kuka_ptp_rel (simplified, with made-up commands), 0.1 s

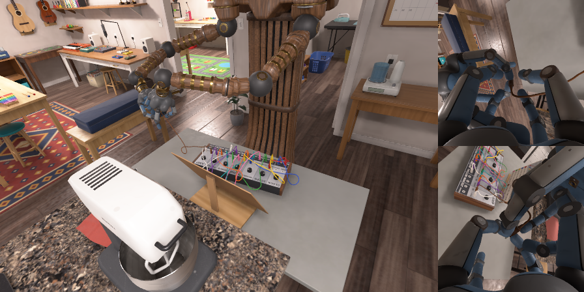R joints 75 74 -98 97 124 -55 21, 693 -302 301, 23 78 -58, 96 -28 0, 3, tips 0 -11 161, 115 0 177, 0 11 162, -115 0 177. L joints 1 69 -68 68 87 -76 -1, 696 -292 326, -16 -55 -82, -51 76 -41, 52, tips 0 36 179, 36 0 179, 0 -36 179, -36 0 179. Torso joints 426. Base. Camera 1362 640 879, -62 -51 -59, -58 81 -9

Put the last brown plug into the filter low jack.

R: GRIP(0.0)
L: PTP_REL {A1 -0.01, A2 0.04, A3 0.03, A4 -0.10, A5 0.04, A6 -0.03, A7 -0.08}
L: GRIP(41.8)
